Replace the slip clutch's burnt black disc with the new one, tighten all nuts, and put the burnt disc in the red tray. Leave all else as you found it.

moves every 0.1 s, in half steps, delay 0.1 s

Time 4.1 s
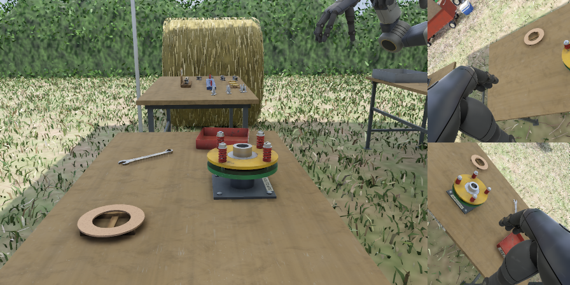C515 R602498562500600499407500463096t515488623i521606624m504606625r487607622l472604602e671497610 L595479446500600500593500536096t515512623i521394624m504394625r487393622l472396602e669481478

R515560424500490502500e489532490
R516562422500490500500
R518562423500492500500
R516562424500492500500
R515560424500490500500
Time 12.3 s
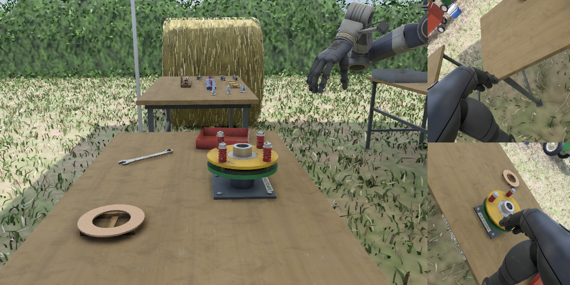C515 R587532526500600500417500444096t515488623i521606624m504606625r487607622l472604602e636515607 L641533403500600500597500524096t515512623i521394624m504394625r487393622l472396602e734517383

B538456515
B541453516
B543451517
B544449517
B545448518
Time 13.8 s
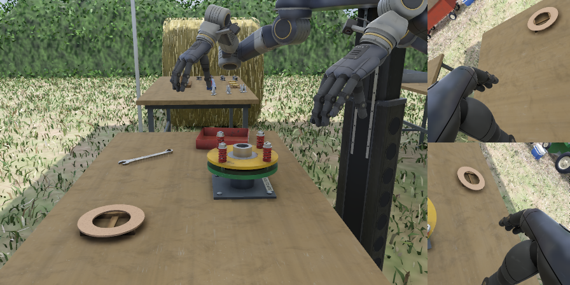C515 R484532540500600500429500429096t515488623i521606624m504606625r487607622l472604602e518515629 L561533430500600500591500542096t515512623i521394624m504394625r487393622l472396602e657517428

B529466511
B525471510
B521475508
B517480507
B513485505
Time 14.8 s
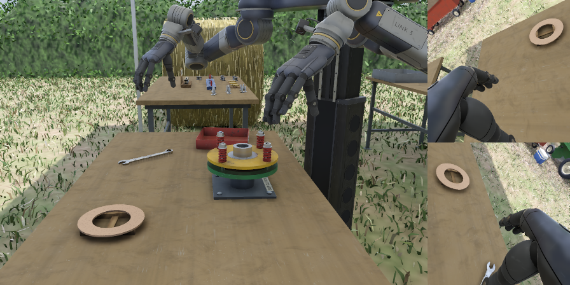C515 R459532540500600500433500426096t515488623i521606624m504606625r487607622l472604602e485515630 L541532434500600500588500547096t515512623i521394624m504394625r487393622l472396602e634517438

hold
hold
hold
hold
hold
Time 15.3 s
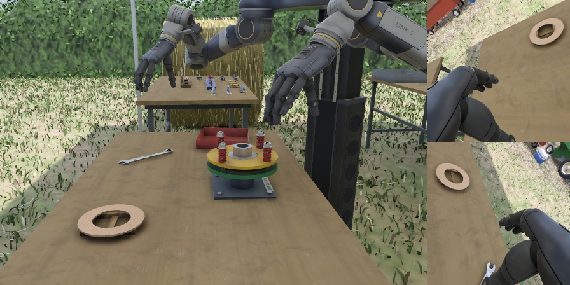C515 R459532540500600500433500426096t515488623i521606624m504606625r487607622l472604602e485515630 L541533434500600500588500547096t515512623i521394624m504394625r487393622l472396602e634517437

hold
Ri499500500m500490500r500497501
Ri497500500m500466493r500476499l501488505
Ri495500500m501446471r501442481l504457504
Ri495500500m502453457r502442455l507438480
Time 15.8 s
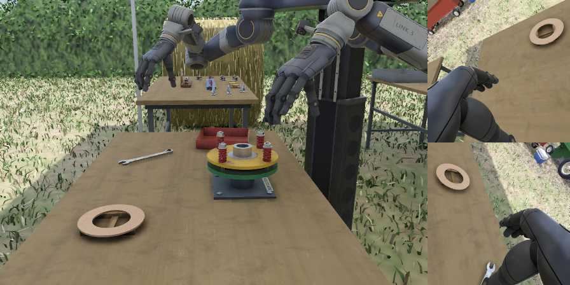C515 R459532540500600500433500426090t515488623i519606624m504580621r487588622l473595606e485515630 L541533434500600500588500547096t515512623i521394624m504394625r487393622l472396602e634517437

Rm501476463r502465452l505452456
Rr501491470l502481458
Rm501498493r501499490l500499480
Rm501499495l501501495
Rr500501495l501501496
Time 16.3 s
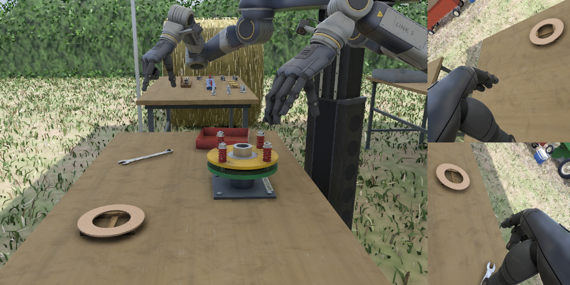C515 R459532540500600500433500426072t515488623i515605624m506544577r490540571l478538563e485515630 L541533434500600500588500547096t515512623i521394624m504394625r487393622l472396602e634517437

R500500502500498500500t500502501i500494502m500500498
R493518512500482500500t500511501i500484500
R481540525498460500500t500512501i500484498
R473552533496446501500t500513501i500489494
R470558538497440503500i501488483
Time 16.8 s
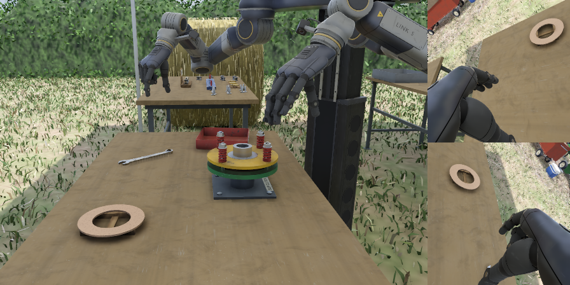C515 R456538543500600499449499414053t515498624i515588623m506543574r490540566l479539559e489519633 L541533434500600500588500547096t515512623i521394624m504394625r487393622l472396602e634517437

R468560539497436503500i501489486
R468562537498434500500t500500497i501491491
R468562537498434500500t500505493i501493498
R468562537497436503500t501511485e477498481
R468562539496436501500t500511484
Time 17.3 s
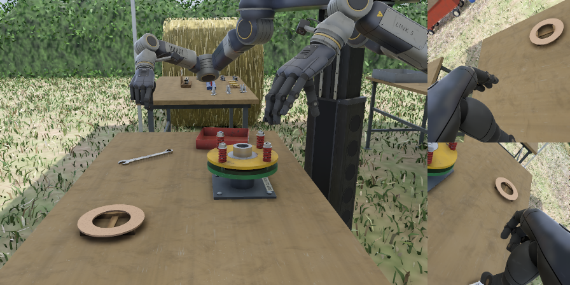C515 R447555553501600496508496400035t516508621i517572608m506543574r490540566l479539559e495527632 L541533434500600500588500547096t515512623i521394624m504394625r487393622l472396602e634517437

R470566538498436500500t500509489
R471576534498440500500t501509495i500499500
R474584529498448500500t500501500i501496498m500500499
R480588521500464500500t500497500i500499500m499500500e472502460
R489588515500478502500t501502499i500501500m499500500e481508465
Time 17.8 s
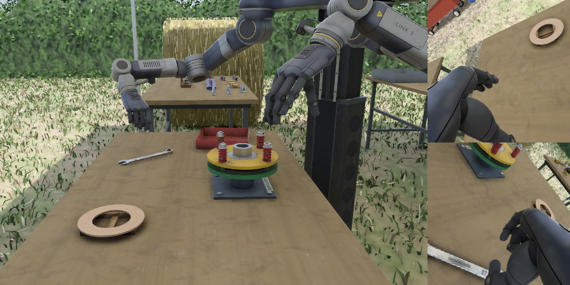C515 R439577562505600494558492419021t516520607i517568607m506543574r490540566l479539559e485526622 L541533434500600500588500547096t515512623i521394624m504394625r487393622l472396602e634517438

R496578509500488502500t501504499m500500501e491514471
R501564504m501500500e497516478
R502540501t500503499i501495499m501500499r500500499l500500499
Rt499500500i500500501m500500499r500499500l500499500
Rt500501500i500501500m499500500r501500500l500500501
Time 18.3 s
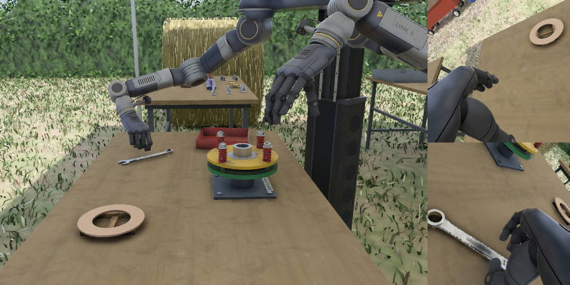C515 R438594564505600495564493423017t517524606i518567607m506543574r490540566l479539559e482529616 L541533434500600500588500547096t515512623i521394624m504394625r487393622l472396602e634517437

Rm500500501r500500501
R500498500
R498510500
R496526499500502500500t500499500
R496530499
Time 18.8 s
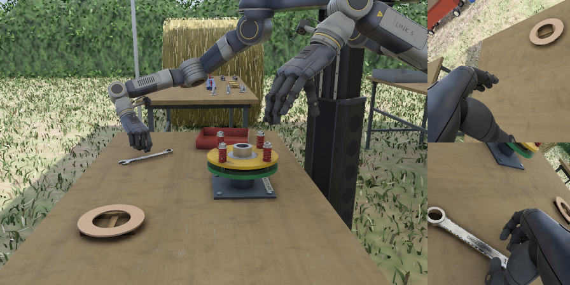C515 R437595564505600495564493423017t517524606i517570607m506543575r490540567l478539560e482529615 L541533434500600500588500547096t515512623i521394624m504394625r487393622l472396602e634517437

R498522500
R502518501
R502516501
R502510501
hold
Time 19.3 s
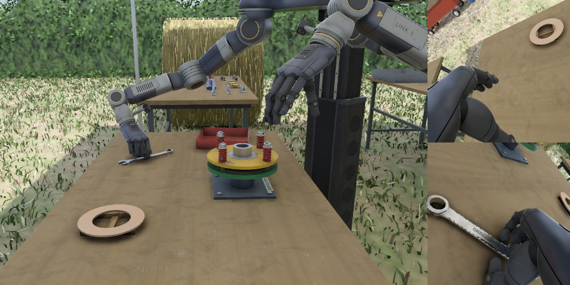C515 R437601564505600495563493423018t517524606i517570607m506543575r490540567l478539560e481531612 L541533434500600500588500547096t515512623i521394624m504394625r487393622l472396602e634517437

Rt500500501
hold
Rt500502501i500498501
Rt500505501i500496501
Ri500495500
Ri501495500
Rt501502500i501495500
Rt501502500i501495500
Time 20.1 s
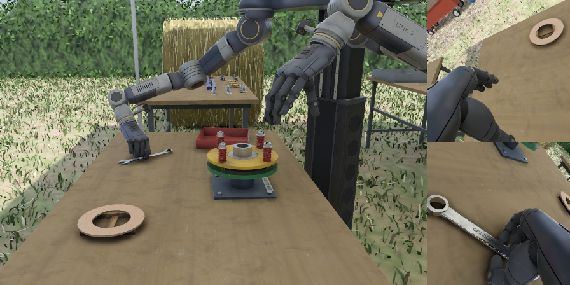C515 R437601564504600495563493423011t517528606i518565608m506543575r490540567l478539560e481531612 L541533434500600500588500547096t515512623i521394624m504394625r487393622l472396602e634517437

Rt501502500i500500499
Rt500503500
Rt500504500i499502500
Rt500504500
Rt500501500
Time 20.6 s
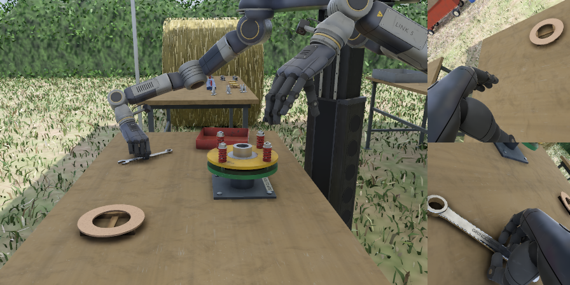C515 R437601564505600495563493423006t517532606i518563608m506543575r490540567l478539560e481531612 L541533434500600500588500547096t515512623i521394624m504394625r487393622l472396602e634517437

Ri500497499m500500499r500500499l500500499
Rt501503499i501495498m500500497r500500497l500500497
Rt501505498i501493497l501500497
Rm500500497r500500497
Rt501506498i501494498m500500497r500500497l501501498
Rm500500497r500500497l501500498
R502492500m500500497r500500497l500500498
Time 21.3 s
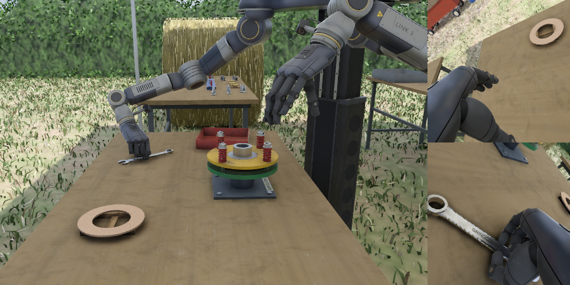C515 R437602563505600495563493423004t518534606i518561607m507543570r490540562l479540556e481531612 L541533434500600500588500547096t515512623i521394624m504394625r487393622l472396602e634517437

R502486500m500500497r500500497l500500498
R500482502
R500480502t500503498i501496498m500501498r500501498l500501498
R502478501
R502478501m500500501r500502500l500500501
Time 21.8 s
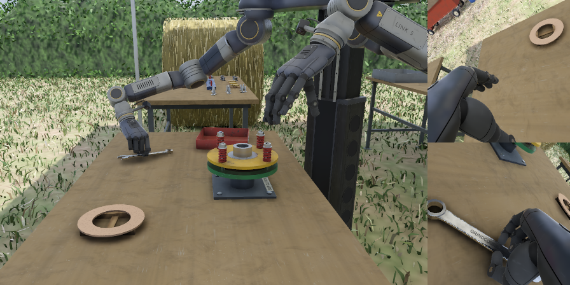C515 R437598563505600495563493423004t518533606i518561608m507544566r490540558l478541553e482531613 L541533434500600500588500547096t515512623i521394624m504394625r487393622l472396602e634517437

R502484500
Rt500505498m500500501
hold
Rt500507497i501494497m500500498r500500499l500501499
Rl500501498
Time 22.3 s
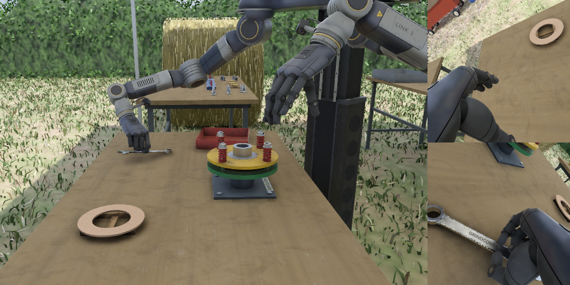C515 R437596563505600495563493423005t518533606i518561608m507544567r490542559l478540554e482530614 L541533434500600500588500547096t515512623i521394624m504394625r487393622l472396602e634517437

R502496501t501508497i501493497m500501498r499501498
Rt501508496
R500496502t501509495i501492496m500501499l501500499
hold
R502496500
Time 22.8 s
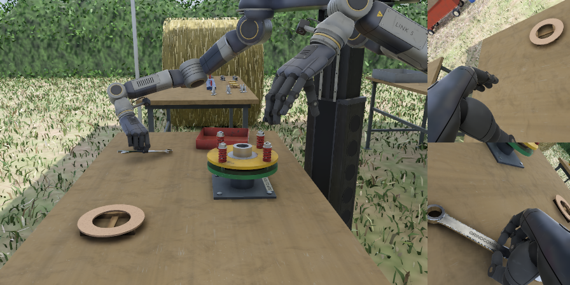C515 R437595564505600495563493423005t518534606i518561608m507545564r490543557l478541552e482530614 L541533434500600500588500547096t515512623i521394624m504394625r487393622l472396602e634517437

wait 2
R502504501
R502512501
R502516500
R502518500e496498493
R502518501t500506497i501494497m500500499r500500499l500500499
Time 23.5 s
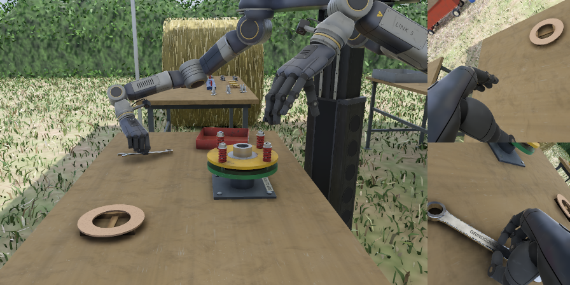C515 R437598563505600495563493423005t518534606i518561608m507545564r490543557l479541552e482531613 L541533434500600500588500547096t515512623i521394624m504394625r487393622l472396602e634517437

R502516501t500503498i501496498m500499501r500500501l500500501
R502508500
R502502501t500504498m500499503r500499503l501499503
hold
hold
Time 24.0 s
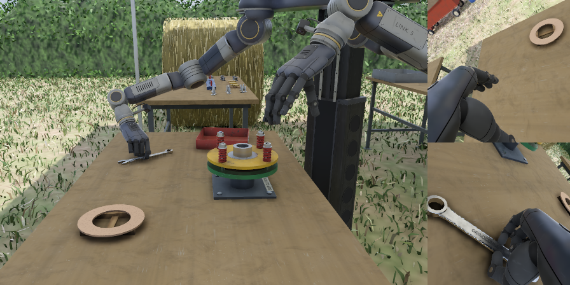C515 R437601563505600495563493423004t518533606i518561608m507544565r490542558l478541553e481531612 L541533434500600500588500547096t515512623i521394624m504394625r487393622l472396602e634517438

Rm500500502r500500501
hold
Rt500502499i500498499m500500501
Rt500501500i500499500m500500499
Rt500499500i500501500r500500499
Rt500497500i500503500
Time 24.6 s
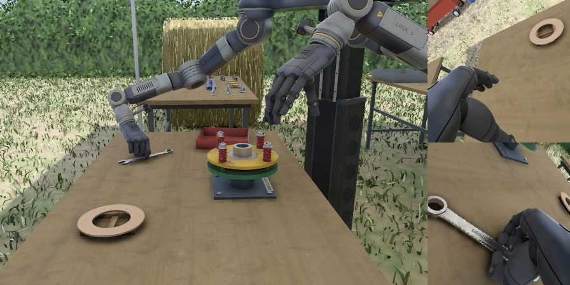C515 R437601564505600495563493423005t518533606i518562608m507544568r490542560l479540554e481531612 L541533434500600500588500547096t515512623i521394624m504394625r487393622l472396602e634517438

Rt500495502i500504500
Rt500494501i500505500m500500501r500500501l500500501
Rm500500504r500499503l500500502
Ri499502500m500500505r500499505l500500503
R502496500m500500505r500498503l500500502
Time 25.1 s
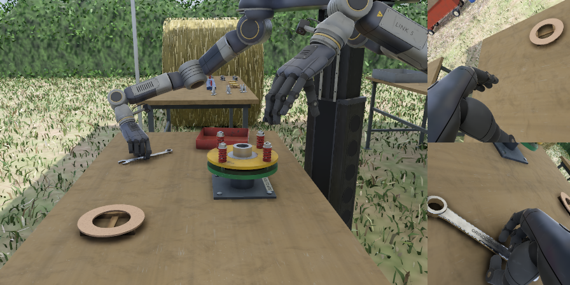C515 R437601564505600495563493423014t518527607i518567608m507544569r490541561l478540555e481531612 L541533434500600500588500547096t515512623i521394624m504394625r487393622l472396602e634517437

R502490500r500500502l500500502
R500488502r500500502
Rm500500501
hold
R502498500l501499501
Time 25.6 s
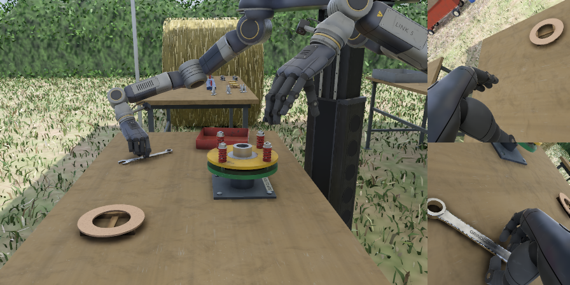C515 R437600564505600495563493423015t518526607i517568608m507544574r490540566l478540559e481531612 L541533434500600500588500547096t515512623i521394624m504394625r487393622l472396602e634517438

hold
R504502501
R507510502
R507514502500502500500
R504508501
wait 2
